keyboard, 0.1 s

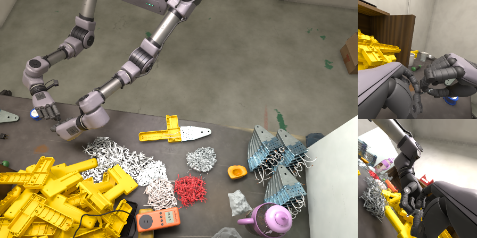R -489 1006 451, 28 66 -70, 50 -72 -49, 4, tips 15 33 108, 22 60 109, 5 43 74, -11 40 66, -27 38 59. L -481 1021 443, -59 68 44, 67 10 74, 0, tips 16 -39 108, 21 -51 109, 5 -45 64, -12 -43 57, -28 -40 52. Base. Camera 1132, 3 91 42, 100 -3 0

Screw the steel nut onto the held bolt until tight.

R> a1 f1 i3 e8 l8 x1
